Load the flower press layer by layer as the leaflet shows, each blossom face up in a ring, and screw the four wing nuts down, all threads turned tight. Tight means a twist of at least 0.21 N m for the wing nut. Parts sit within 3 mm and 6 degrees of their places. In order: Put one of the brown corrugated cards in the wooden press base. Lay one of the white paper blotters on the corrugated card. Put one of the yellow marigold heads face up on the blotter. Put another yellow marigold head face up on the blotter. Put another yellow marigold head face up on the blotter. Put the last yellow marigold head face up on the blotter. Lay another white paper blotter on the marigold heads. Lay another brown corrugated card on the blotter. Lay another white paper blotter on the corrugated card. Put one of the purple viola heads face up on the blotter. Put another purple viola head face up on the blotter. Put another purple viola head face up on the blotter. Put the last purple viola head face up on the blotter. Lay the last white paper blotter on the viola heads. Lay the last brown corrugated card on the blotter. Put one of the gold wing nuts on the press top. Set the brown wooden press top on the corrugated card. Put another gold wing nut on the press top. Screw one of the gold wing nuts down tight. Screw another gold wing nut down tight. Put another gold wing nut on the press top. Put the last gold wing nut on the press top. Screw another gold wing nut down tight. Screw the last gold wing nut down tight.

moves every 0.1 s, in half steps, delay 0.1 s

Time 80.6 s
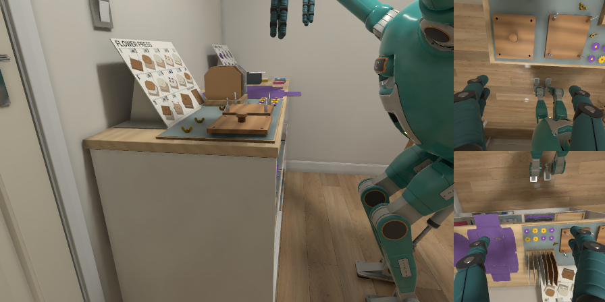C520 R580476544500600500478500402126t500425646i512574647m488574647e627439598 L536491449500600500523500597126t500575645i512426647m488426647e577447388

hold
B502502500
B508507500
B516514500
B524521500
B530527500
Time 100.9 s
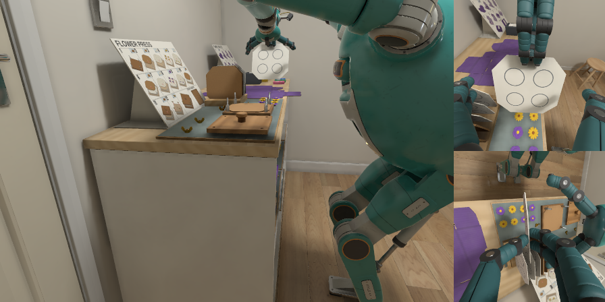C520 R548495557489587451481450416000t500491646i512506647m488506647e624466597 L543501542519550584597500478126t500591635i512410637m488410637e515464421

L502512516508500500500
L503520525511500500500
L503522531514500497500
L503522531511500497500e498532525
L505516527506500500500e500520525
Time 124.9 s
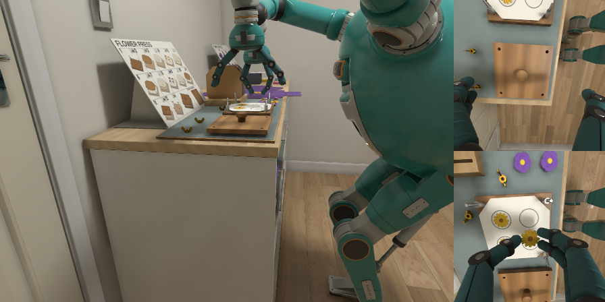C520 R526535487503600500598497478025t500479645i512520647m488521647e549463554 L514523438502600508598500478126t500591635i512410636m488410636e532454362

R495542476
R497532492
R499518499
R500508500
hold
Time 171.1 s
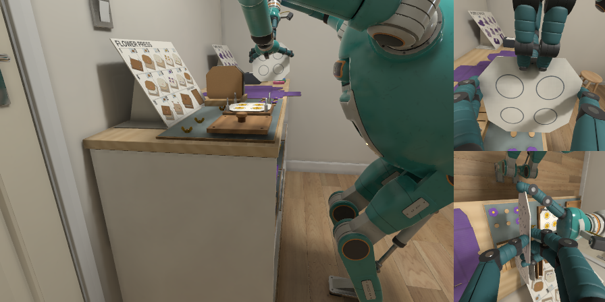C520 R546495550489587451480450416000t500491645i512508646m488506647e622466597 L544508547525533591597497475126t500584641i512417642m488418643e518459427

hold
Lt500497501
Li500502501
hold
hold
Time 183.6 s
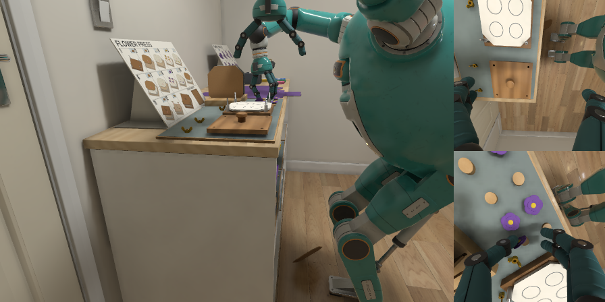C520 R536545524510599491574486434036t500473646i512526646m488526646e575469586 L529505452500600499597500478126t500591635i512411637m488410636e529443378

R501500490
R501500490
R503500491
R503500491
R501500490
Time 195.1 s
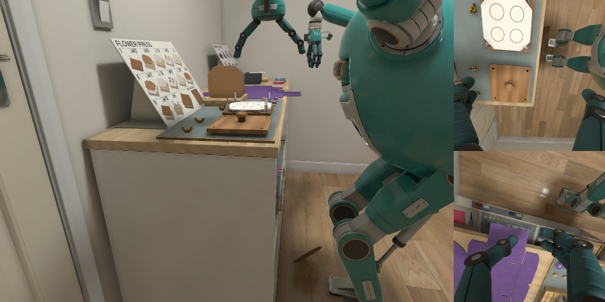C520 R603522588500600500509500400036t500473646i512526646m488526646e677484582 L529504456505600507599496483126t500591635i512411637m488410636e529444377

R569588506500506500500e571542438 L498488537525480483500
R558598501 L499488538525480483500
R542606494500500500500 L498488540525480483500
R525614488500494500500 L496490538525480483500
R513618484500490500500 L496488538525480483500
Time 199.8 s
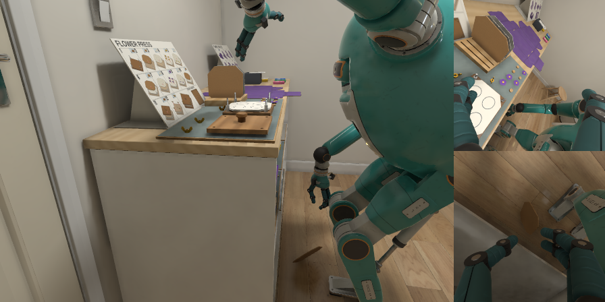C520 R598668525500600500548500412036t500473646i512526646m488526646e656566542 L528493494519550584577439519126t500591635i512411637m488410636e524459371

R501524501e486520528 Le501514499
R501530499e486526528 L500498500e500522500
R499534499e485530527 Le500524500
R500536503e485532524 Le500526500
R499538501e485532521 Le500526500
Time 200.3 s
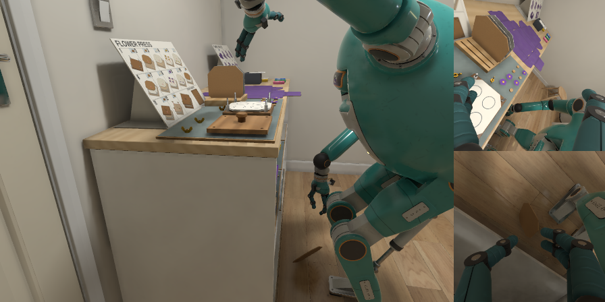C520 R599677525501600499548499412036t500473646i512526646m488526646e652574549 L528493494519550584577439519126t500591635i512411637m488410636e524464371

R500540500e483534520 Le500526500
R499540501e483534520 L503500500e500526500
R499538501e483534520 Le499528501
R497536500e485534519 L500500500e497528503
R499534501e486532517 Le499526504
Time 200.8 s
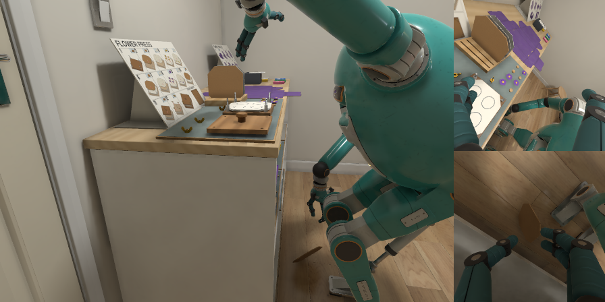C520 R599688525501600499548499412036t500473646i512526646m488526646e648583554 L528493494519550585577439519126t500591635i512411637m488410636e524472371

R500530500e485526516 L500500500e499522504
R499524501e485520516 Le499518501
R497518500e486516514 L500502500e499512501
R497512500501500501500e487510513 Le499510501
Re489504511
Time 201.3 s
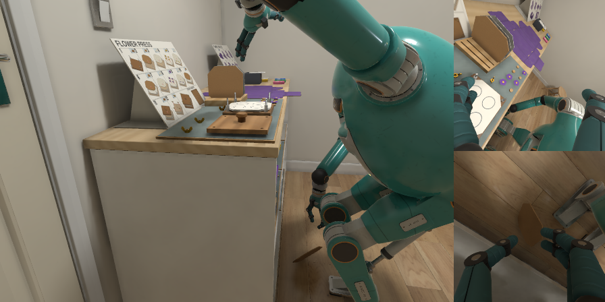C520 R598694525500600499548499412036t500473646i512526646m488526646e644588558 L528493494519550585577439519126t500591635i512411637m488410636e524476372

hold
R500502500
hold
hold
R497510492
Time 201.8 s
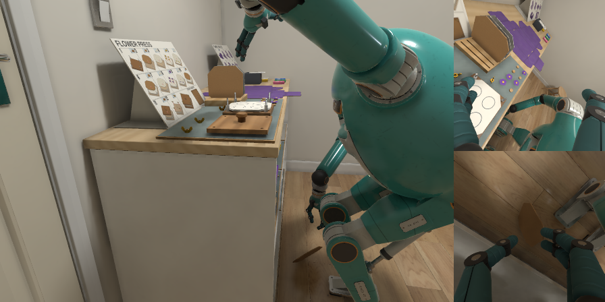C520 R598695525500600500548500412036t500473646i512526646m488526646e644588559 L528493494519550585577439519126t500591635i512411637m488410636e524477372

R494520483
R488532472
R485540466
R485542463
R491540469
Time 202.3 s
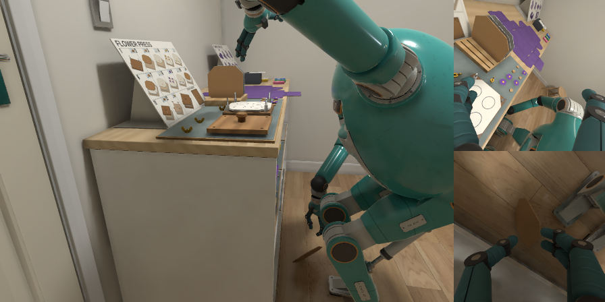C520 R595703519500600500548500412036t500473646i512526646m488526646e638594551 L528493494519550585577439519126t500591635i512411637m488410636e524477372

R497536477
R501532484
R504526490
R501518496
R501510499
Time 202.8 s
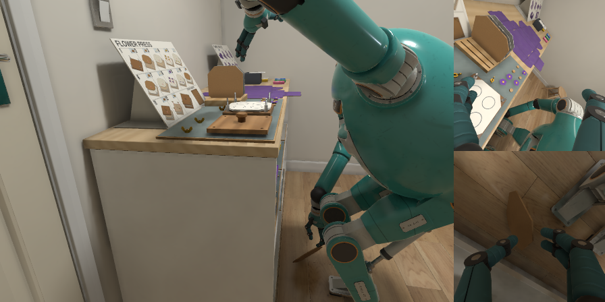C520 R595711514500600500548500412036t500473646i512526646m488526646e634597544 L528493494519550585577439519126t500591635i512411637m488410636e524477372

hold
hold
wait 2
R500502500
R500506500
R500510500
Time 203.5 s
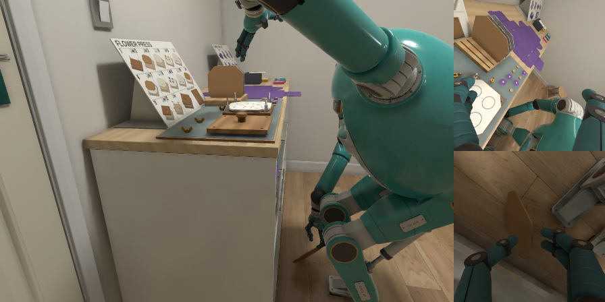C520 R595713514500600500548500412036t500473646i512526646m488526646e633597543 L528493494519550585577439519126t500591635i512411637m488410636e524477372

R500512500
R500510500
R500510500
R499512501
R499512501
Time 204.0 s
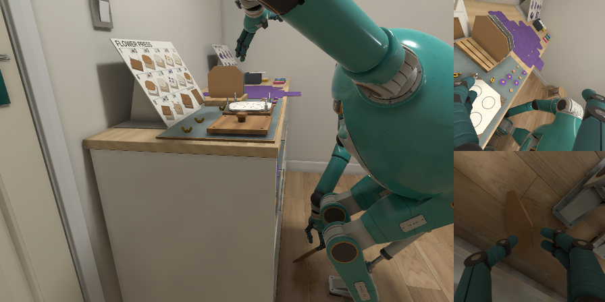C520 R595716514500600500548500412036t500473646i512526646m488526646e631598542 L528493494519550585577439519126t500591635i512411637m488410636e524477372

R500510500
R500512500
R499512501
R499510501
R499510501
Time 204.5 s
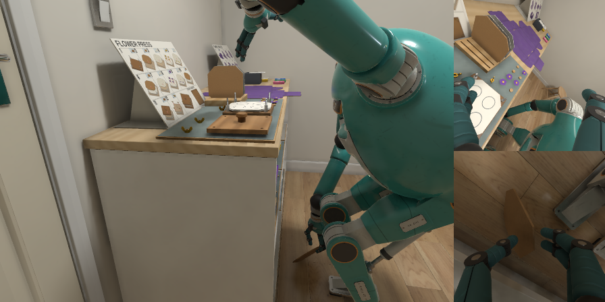C520 R595719514500600500548500412036t500473646i512526646m488526646e629599540 L528493494519550585577439519126t500591635i512411637m488410636e524477372

R499510504
R499510504
R499510501
R499508501
hold
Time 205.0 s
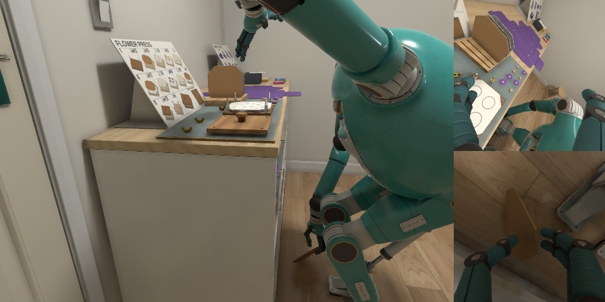C520 R594722515500600500547500412036t500473646i512526646m488526646e626600538 L528493494519550585577439519126t500591635i512411637m488410636e524477372

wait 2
Rt500505500i500495500m500495500
hold
Rt500505500m500495500
Rt500505500i500496500m500495500
Rt500505500i500496500m500495500
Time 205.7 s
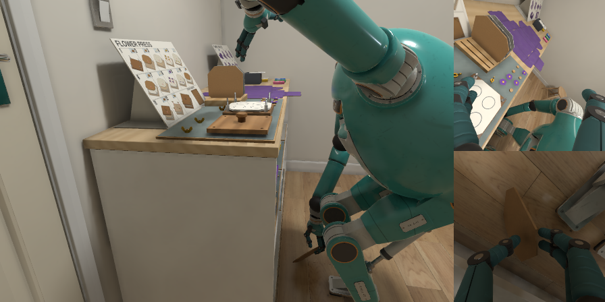C520 R594722515500600500547500412026t500478645i512521646m488521646e626600538 L528493494519550585577439519126t500591635i512411637m488410636e524477372

Rt500505500i500496500m500495500
Rt500505500i500496500m500495500
Rt500505500i500496500m500495500
Rt500505500i500496500m500495500
Rt500505500i500496500m500495500
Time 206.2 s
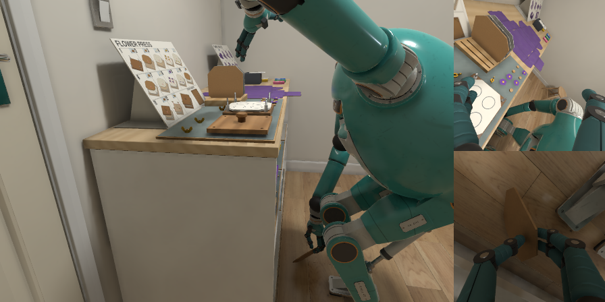C520 R594722515500600500547500412011t500486645i512515646m488514647e626600538 L528493494519550585577439519126t500591635i512411637m488410636e524477372

Rt500505500i500496500m500495500
Rt500505500i500495500m500495500
Rt500501500i500495500m500498500
Rt500502499i500499500m500498499
Rt500504498i500499499m500496498
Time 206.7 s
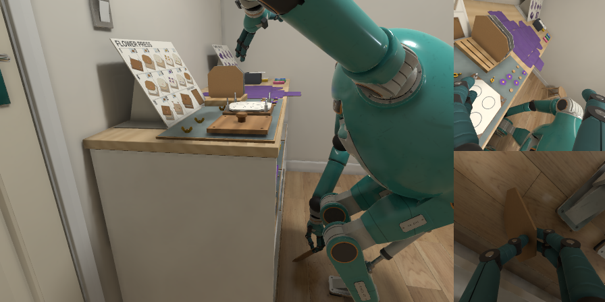C520 R594722515500600500547500412003t500490646i512511647m488510647e626600538 L528493494519550585577439519126t500591635i512411637m488410636e524477372

Rm500497498
Rt500505499i500497499m500496499
hold
hold
hold
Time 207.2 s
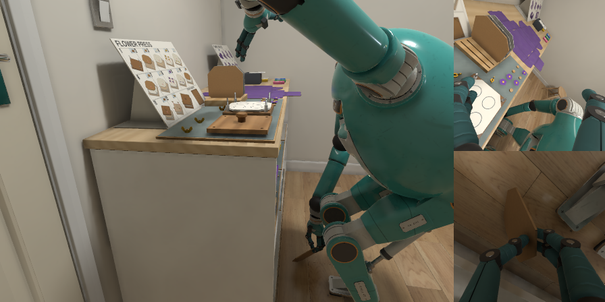C520 R594722515500600500547500412002t500491646i512512647m488510647e626600538 L528493494519550585577439519126t500591635i512411637m488410636e524477372

hold
R499498504
R496496507
R493492513
R492488517
R490486519
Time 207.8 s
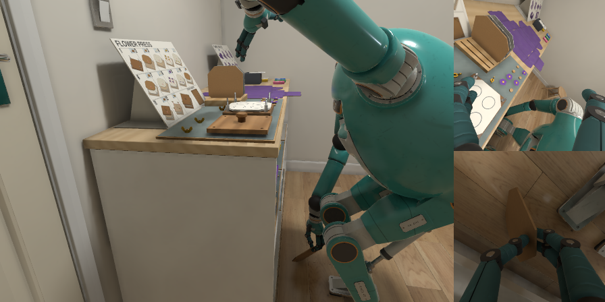C520 R593720517500600500548500412002t500491646i512511647m488510647e627599541 L528493494519550585577439519126t500591635i512411637m488410636e524477372

R489486520
R489486523
R489486523
R488484521
R488482521
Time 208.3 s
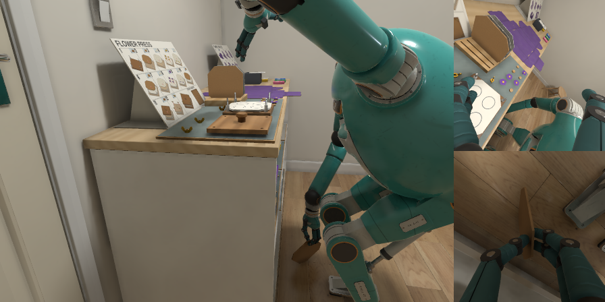C520 R590716523500600500548500412001t500492646i512511647m488508647e627597547 L528493494519550585577439519126t500591635i512411637m488410636e524477372

R489476520
R493470516
R495464511
R494464509
R494470509
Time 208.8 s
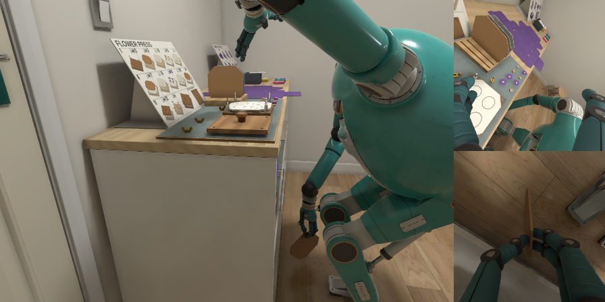C520 R588708527500600500548500412001t500492646i512511647m488508647e630594555 L528493494519550585577439519126t500591635i512411637m488410636e524477372

R497480506
R499490501
hold
hold
hold
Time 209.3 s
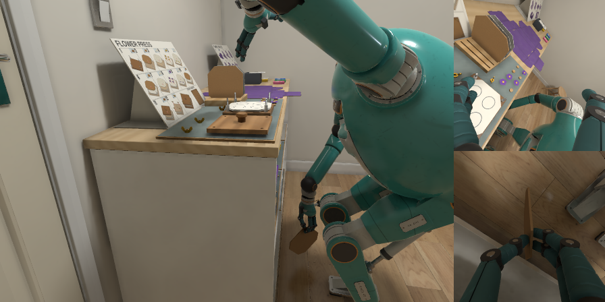C520 R587704528500600500548500412001t500492646i512511647m488508647e631593557 L528493494519550585577439519126t500591635i512411637m488410636e524477372

R500500500
hold
hold
R500498500
R499494501e496492501 L500502500e500494500
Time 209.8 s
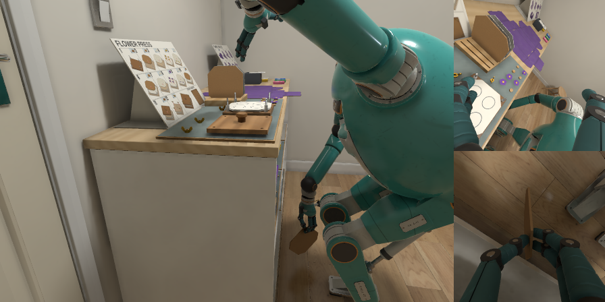C520 R587704528500600500548500412001t500492646i512511647m488508647e631593557 L528493494519550585577439519126t500591635i512411637m488410636e524477372

R499488501e493484504 Le501490499
R497482500e490480507 Le501486499
R500476500e493474507 Le501484499
R499470501e493468507 Le500480497
R499466501e493464507 Le500476497
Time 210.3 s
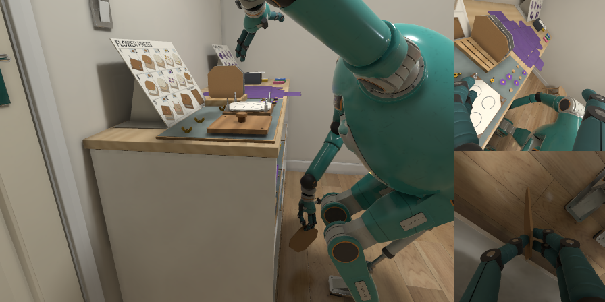C520 R587699528500600500548500412001t500492646i512511647m488508647e629586558 L528493494519550585577439519126t500591635i512411637m488410636e524473371

R500462500e493462507 Le500474497
R499460499e494460506 Le500474500
R499460499e494460506 Le500474500
R500460500e494460506 Le500474500
R500460500e494458506 Le500474500
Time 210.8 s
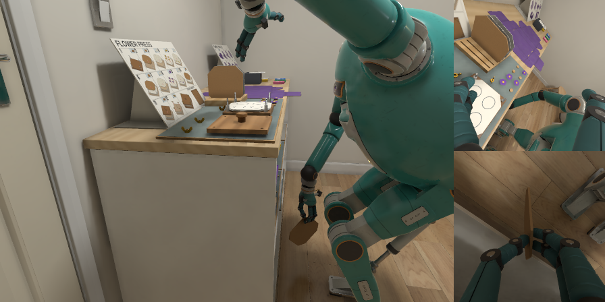C520 R586688528500600500548500412001t500492646i512511647m488508647e628576560 L528493494519550585577439519126t500591635i512411637m488410636e524465371

R500462500e494458503 Le500472500
R501466501e493462502 Le499474501
R501470501e494466503 Le499478501
R501476501e494474503 L500500500e500482503
R503482500e494480503 Le501486501
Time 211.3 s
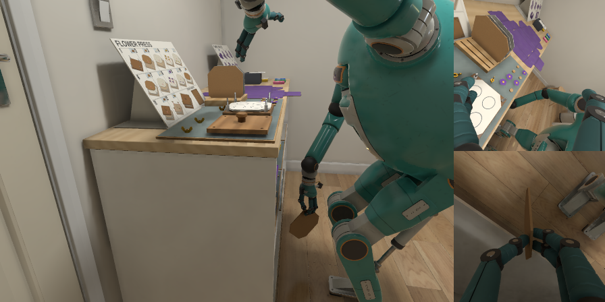C520 R586679528500600500548500412001t500492646i512511647m488508647e626566561 L528493494519550585577439519126t500591635i512411637m488410636e524459371

R503488500e494486503 L500498500
Re494492503 L500498500
R501498499
hold
hold
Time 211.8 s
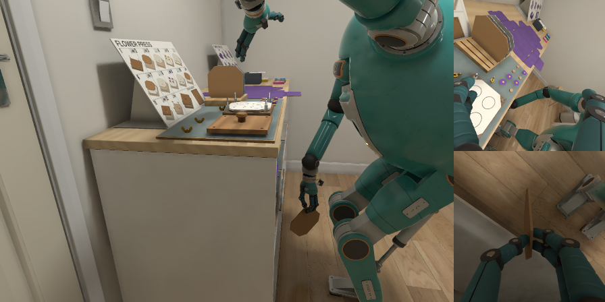C520 R587677528500600500548500412001t500492646i512511647m488508647e625564561 L528493494519550584577439519126t500591635i512411637m488410636e524458371

hold
Rt500504497m500498499
Rt500505497i500497498e514506491
Rt500506497i500496498m500497499e532512478
R500500497i500496499m500496499e541514467
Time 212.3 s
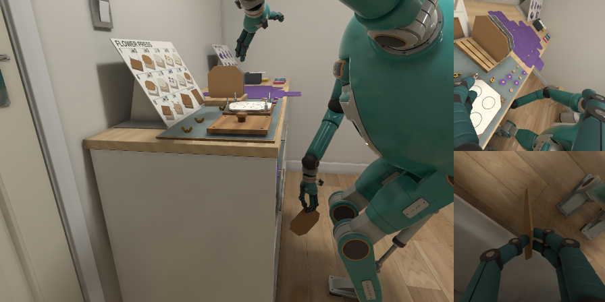C520 R587677528500600500548500412000t500492645i512510646m488509647e629565559 L528493494519550584577439519126t500591635i512411637m488410636e524458371

Re539514463
Re538514461
R500500500500500500500e536514457
R499500499e533512451
Re529512450
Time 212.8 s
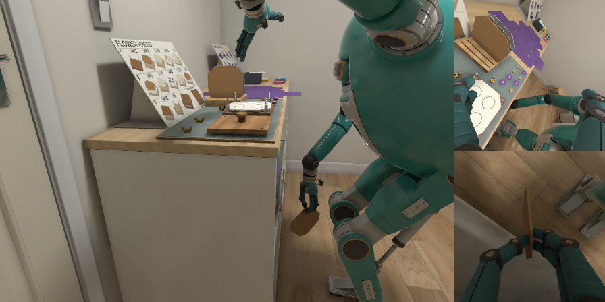C520 R587677528500600499548499412000t500492645i512510646m488508647e639569548 L528493494519550585577439519126t500591635i512411637m488410636e524458371

Re526510450
R503494503e525506466
R507484510e523498491
R514472520500502500500
R520460528500504500500
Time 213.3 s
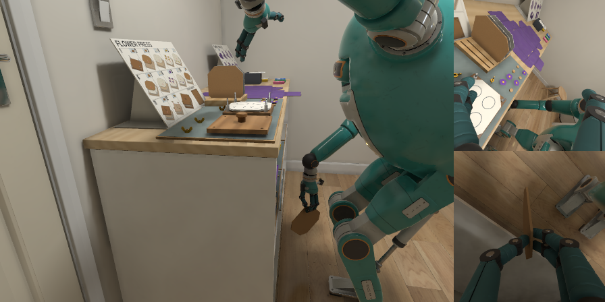C520 R588674530500600500548500412000t500492645i512510646m488508647e646569543 L528493494519550584577439519126t500591635i512411637m488410636e524458371

R530446538500506500500
R535432548500508500500
R539426552500508500500
R539424555500508500500e561450537
R539422555500508500500e558448535
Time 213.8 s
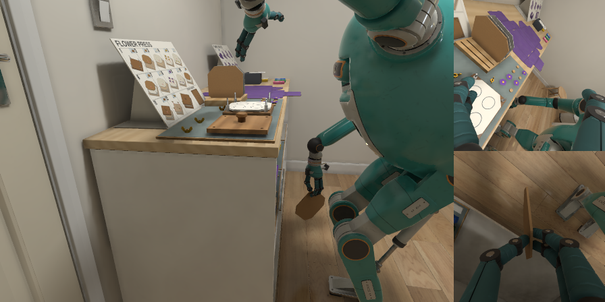C520 R597657542500600500542500409000t500492645i512510646m488508647e661558553 L528493494519550585577439519126t500591635i512411637m488410636e524458371

R538420553500510500500e553444537
R533416552500510500500e547440538
R529414550500510500500e543438536
R528414549500512500500e540436533
R526414551500512500500e537434531
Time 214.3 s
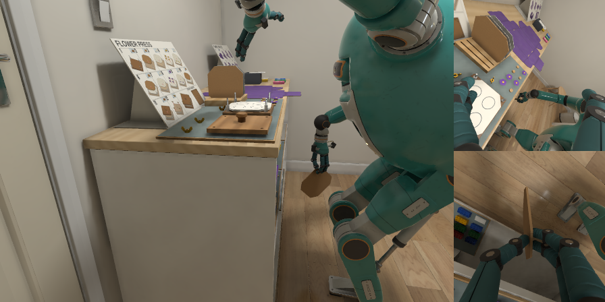C520 R607634556500600500534500406000t500492645i512510646m488508647e675541563 L528493494519550585577439519126t500591635i512411637m488410636e524458371

R525412549500512500500e533430529
R526412548499512499500e531428525
R523410548499512499500e530426521
R522410546500512500500e530426515
R518410537497512500500e524430512
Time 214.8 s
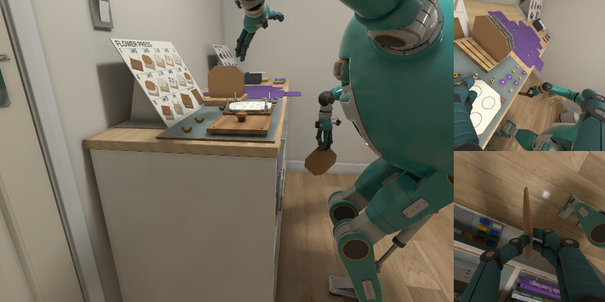C520 R613609569500600500524500403000t500492645i512510646m488508647e684521569 L528493494519550585577439519126t500591635i512411637m488410636e524458371

R512406528494512500500e521432510
R503402520492512500500e518438507
R496402510490512502500e511446505
R492400503487512502500e507456504
R489398497486512500500
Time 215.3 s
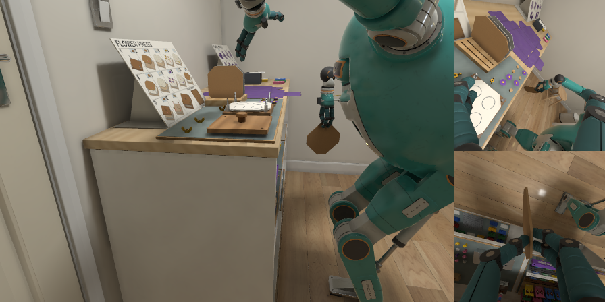C520 R615583573499600493513493401000t500492645i512510646m488508647e688505570 L528493494519550585577439519126t500591635i512411637m488410636e524458371

R487398496484512502500
R487398496486514503500
R487398496484514502500t500505498
R484398493482512502500
R479400490480512503500
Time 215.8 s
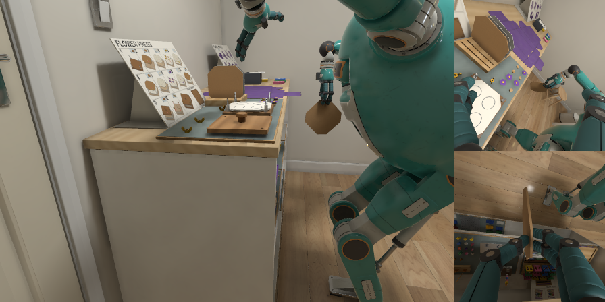C520 R612555572496598480502480402000t500492645i512510646m488508647e688496572 L528493494519550585577439519126t500591635i512411637m488410636e524458371

R476402488477512503500
R470404485473510502500
R464406479470510502500
R461408477469510503500
R459408477466510503500e464478532
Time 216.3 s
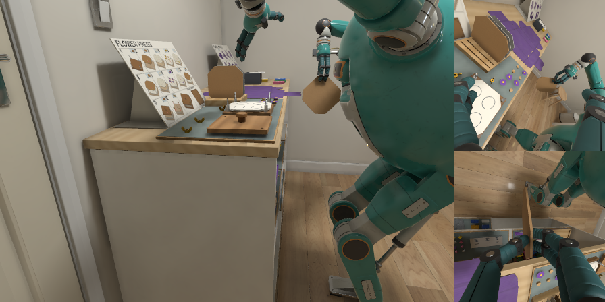C520 R604528566492591459494459409000t500492645i512510646m488508647e681491580 L528493494519550585577439519126t500591635i512411637m488410636e524458371

R456412474469510503500e462474530
R450422471473510502500e458484532
R442434465479508502500e450488535
R433446460486506500500
R424458454491506497500
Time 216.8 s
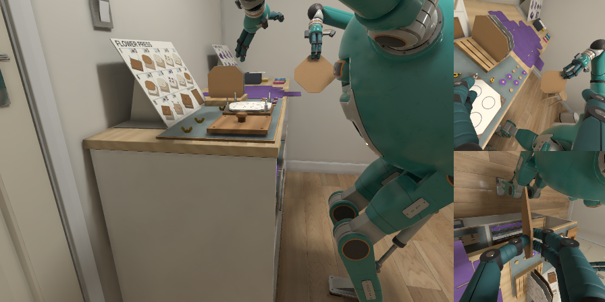C520 R591507557487579440489439422000t500492645i512510646m488508647e667484589 L528493494519550584577439519126t500591635i512411637m488410636e524458371

R417468450496506499500
R413474449499504499500
R414476447501504499500
R416478449503504497500
R422480452504504499500
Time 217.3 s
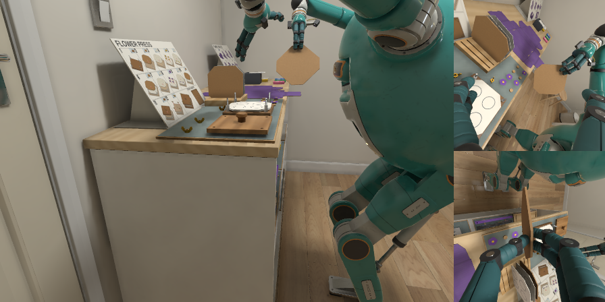C520 R568499543487579440484438423000t500492645i512510647m488508647e642474597 L528493494519550584577439519126t500591635i512411637m488410636e524458371

R429484456507504498500
R434486461507502498500
R440488464508500500500
R443492467511500500500
R451492470510500498500
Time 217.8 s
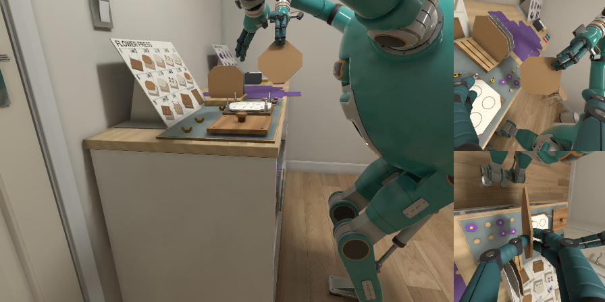C520 R550495532488583446482444419000t500492645i512510647m488508647e620465595 L528493494519550584577439519126t500591635i512411637m488410636e524458371

R460494475508500500500
R471496483506502500500
R480498489504502499500
R489498495503500500500
hold
